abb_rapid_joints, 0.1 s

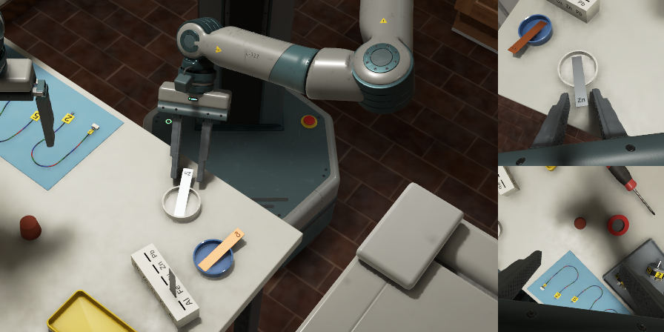R joints 109 64 -96 102 -80 99 -142, 561 -432 214, 0 0 -100, 0 -100 0, 128. L joints 84 -2 -104 117 47 -94 112, 497 -138 23, 55 -10 -83, -18 -98 -1, 38. Torso joints 637. Camera 1414 -118 1309, -59 6 -81, 4 100 5
T_ROB_R: MoveAbsJ [108.6,64.1,-96.0,102.0,-79.8,98.7,-141.7], vmax, fine, tool0;
T_ROB_R: g_MoveTo 128.0;
T_ROB_L: MoveAbsJ [84.1,-2.5,-103.9,116.9,46.6,-93.7,112.0], vmax, fine, tool0;
T_ROB_L: g_MoveTo 37.9;
Set_torso [636.9];

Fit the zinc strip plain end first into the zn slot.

T_ROB_L: MoveAbsJ [84.1,-2.7,-104.1,116.9,46.3,-94.0,112.3], vmax, fine, tool0;
T_ROB_L: g_MoveTo 33.1;
